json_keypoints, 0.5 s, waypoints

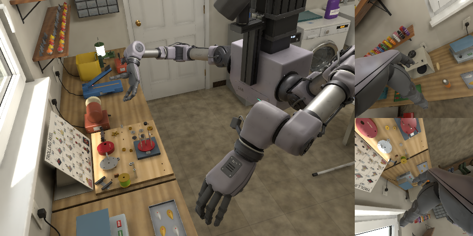R 534 -401 459, 93 35 -10, -26 46 -85, 96, tips 15 -12 123, 26 105 124, 5 106 125, -16 106 122, -40 102 103. L 592 425 555, 0 0 -100, -100 0 0, 96, tips 15 12 123, 26 -105 124, 5 -106 125, -16 -106 122, -40 -102 103. Base. Camera 881 769 1127, -39 -71 -59, -85 53 -7
{"right": {"points": [422.3, -443.5, 471.3, 549.4, -428.0, 508.4, 518.7, -374.8, 410.0], "thumb": [15.1, -12.1, 123.1], "index": [25.9, 105.5, 124.4], "middle": [5.0, 106.4, 125.3], "ring": [-16.1, 106.2, 121.7], "little": [-39.7, 102.0, 103.2]}, "left": {"points": [592.2, 424.5, 675.3, 534.2, 424.5, 555.3, 650.2, 424.5, 555.4], "thumb": [15.0, 12.0, 123.1], "index": [25.9, -105.4, 124.4], "middle": [5.0, -106.2, 125.3], "ring": [-16.1, -106.4, 121.7], "little": [-39.7, -102.0, 103.2]}, "base": [0.0, 0.0, 0.000]}

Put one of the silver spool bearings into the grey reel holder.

{"right": {"points": [471.1, -366.7, 447.1, 584.2, -434.7, 466.2, 594.0, -319.1, 467.1], "thumb": [15.0, -12.0, 123.1], "index": [25.9, 105.4, 124.4], "ring": [-16.1, 106.2, 121.8]}, "left": {"points": [592.4, 424.9, 676.1, 534.5, 424.9, 556.1, 650.5, 424.9, 556.2]}, "base": [-0.1, 0.0, 0.000]}
